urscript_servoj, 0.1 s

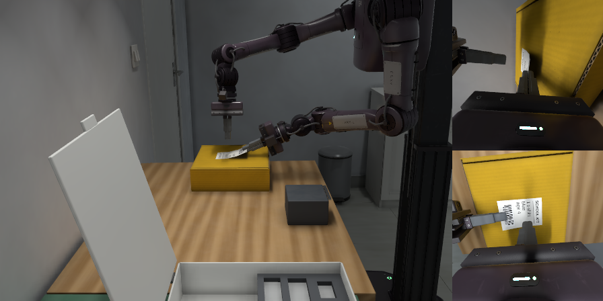R joints 72 9 -82 53 -76 -10 37, 567 -14 150, -1 17 -99, 100 5 0, 0. L joints -7 -2 -47 86 49 -14 -88, 500 3 107, 91 4 -40, -40 -2 -91, 0. Torso joints 841. Base. Camera 381 1472 554, 12 -95 -29, -99 -12 -3
servoj([1.2527, 0.1588, -1.4391, 0.9256, -1.3273, -0.1666, 0.6534]) # right
rq_move(255) # right
servoj([-0.1260, -0.0330, -0.8208, 1.4981, 0.8552, -0.2376, -1.5439]) # left
rq_move(255) # left
set_torso([0.841])
set_base([0.000, 0.000, 0.0000])

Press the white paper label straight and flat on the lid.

servoj([1.2331, 0.1341, -1.4499, 0.9030, -1.3010, -0.1760, 0.6507]) # right
servoj([-0.1261, -0.0325, -0.8198, 1.4948, 0.8538, -0.2365, -1.5409]) # left
rq_move(252) # left
set_base([0.000, 0.000, 0.0001])
